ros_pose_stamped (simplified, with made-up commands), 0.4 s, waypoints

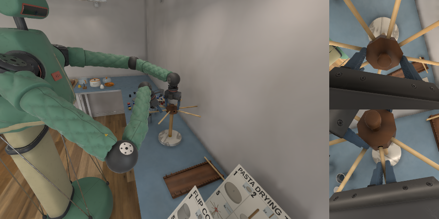R 733 -27 279, 51 6 -86, 11 -99 0, 9. L 823 -17 295, 0 0 -100, 78 -62 1, 83. Base. Camera 534 -930 789, 22 85 -48, 97 -23 3
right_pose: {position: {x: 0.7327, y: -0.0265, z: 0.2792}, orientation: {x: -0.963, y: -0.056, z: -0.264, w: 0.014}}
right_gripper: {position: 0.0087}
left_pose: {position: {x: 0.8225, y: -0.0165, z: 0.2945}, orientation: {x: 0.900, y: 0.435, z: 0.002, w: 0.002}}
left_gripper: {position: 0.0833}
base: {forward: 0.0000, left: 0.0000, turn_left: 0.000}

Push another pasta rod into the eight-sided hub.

right_pose: {position: {x: 0.7282, y: -0.0276, z: 0.2778}, orientation: {x: -0.960, y: -0.055, z: -0.273, w: 0.015}}
right_gripper: {position: 0.0000}
left_pose: {position: {x: 0.8193, y: -0.0176, z: 0.2901}, orientation: {x: 0.901, y: 0.433, z: -0.001, w: 0.004}}
left_gripper: {position: 0.0735}
